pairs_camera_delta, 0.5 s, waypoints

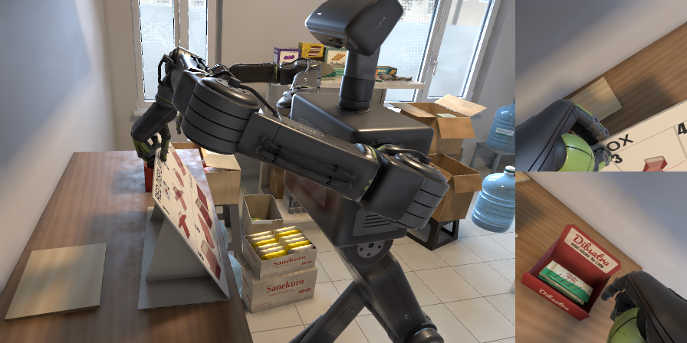R -235 -146 1314, -6 91 42, -97 4 -24, 49, tips 15 3 124, 15 90 125, 6 44 74, -10 41 66, -21 39 60. L -228 -33 856, 13 82 56, 94 -28 19, 0, tips 14 -39 124, 24 -53 125, 4 -52 126, -10 -43 56, -22 -42 51. Base. Camera 597, 7 -91 -42

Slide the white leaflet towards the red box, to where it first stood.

R: position x=+0 y=+0 z=+0 grip=+1 thumb thumb_x=+0 thumb_y=+0 thumb_z=+0 index index_x=+0 index_y=+0 index_z=+0 middle middle_x=+0 middle_y=+0 middle_z=+0 ring ring_x=+0 ring_y=+0 ring_z=-1 little little_x=+0 little_y=+0 little_z=+0 | L: position x=-9 y=-16 z=+32 rotation rx=+0.3 ry=-0.2 rz=+0.5 thumb thumb_x=+4 thumb_y=-15 thumb_z=-6 index index_x=-1 index_y=+4 index_z=-2 middle middle_x=+1 middle_y=+14 middle_z=-8 ring ring_x=+0 ring_y=+0 ring_z=+0 little little_x=+0 little_y=+0 little_z=+0 | base forward=+0 left=+0 turn_left=+0.0
